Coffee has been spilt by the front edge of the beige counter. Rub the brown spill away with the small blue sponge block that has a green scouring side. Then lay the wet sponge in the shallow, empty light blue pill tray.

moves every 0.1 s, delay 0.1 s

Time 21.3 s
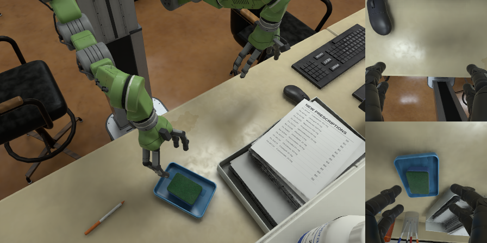C558 R492676331535590476555500583079t518453646i518548647m482548646r482452646e433653405 L564667415500600500416500446126t518574647i518426647m482426647r482574647e517630471

hold
R498498503
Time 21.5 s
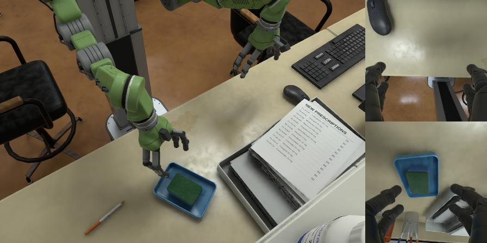C558 R492676332535591476555500583079t518453646i518548647m482548646r482452646e433653405 L564667415500600500416500446126t518574647i518426647m482426647r482574647e516630471

hold
hold
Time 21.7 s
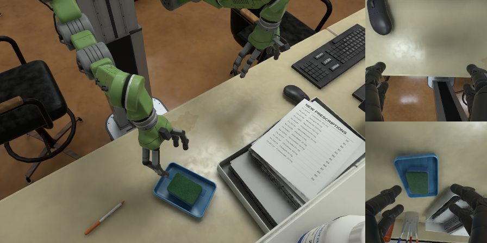C558 R492676332535590476555500583079t518453646i518548647m482548646r482452646e433654406 L563667415500600500416500446126t518574647i518426647m482426647r482574647e516630471

R499499501
hold
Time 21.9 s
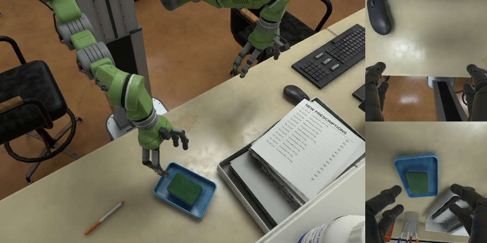C558 R492676332535590476555500583079t518453646i518548647m482548646r482452646e433654406 L563667415500600500416500446126t518574647i518426647m482426647r482574647e516630471

hold
hold
